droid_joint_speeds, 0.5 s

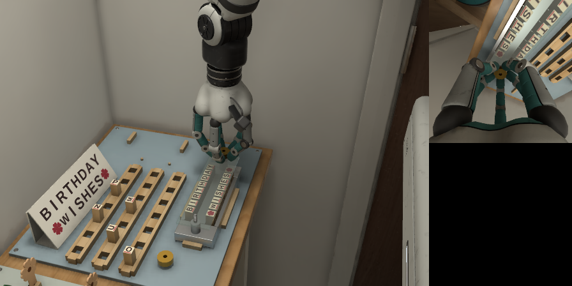R joints 35 42 112 0 26 -15, 450 -276 63, 0 0 -100, 94 -34 0, 20, tips 0 -17 146, 17 -6 147, 11 14 147, -11 15 147, -17 -6 146. Torso joints 769. Base. Camera 235 445 597, 25 -78 -57, -95 -31 0

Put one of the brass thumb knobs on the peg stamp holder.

[0.00, 0.00, 0.00, 0.03, -0.01, 1.91, 0.97, 0.000, 0.000, 0.000, 0.000, 0.000, 0.000, 0.000, 0.000, 0.000, 0.000, 0.000, 0.000, 0.000, 0.000, 0.000, 0.000, 0.000, 0.000, 0.000]
